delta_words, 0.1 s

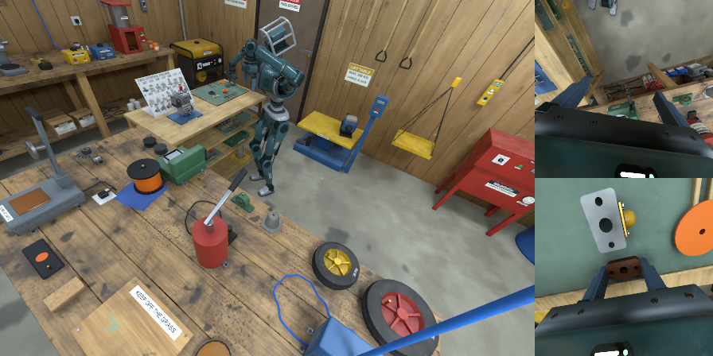R -272 1005 2472, -1 100 0, -83 -1 55, 55. L -47 536 1339, -1 100 0, 42 0 -91, 110. Base. Camera 1887, 8 69 72, 99 -12 0

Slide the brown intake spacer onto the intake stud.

R up 6 close 9 L right 0 B500500500
